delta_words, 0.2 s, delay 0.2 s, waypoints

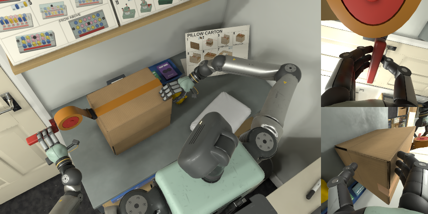R 53 1029 742, -73 61 -32, -55 -79 -26, 93, tips 0 -52 146, 23 59 145, 0 59 146, -23 59 146. L -484 963 506, -59 -9 80, 4 99 14, 16, tips 0 20 145, 23 -11 145, 0 -14 146, -23 -17 147. Camera 1258, 0 83 56, 100 -1 0

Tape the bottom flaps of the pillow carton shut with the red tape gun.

R left 1 down 1 tipaway 0 close 17t500500500i500493501m500492501r500494501 L left 1 up 1 tipaway 0 close 14t500477490i500505499m500512496r500515494
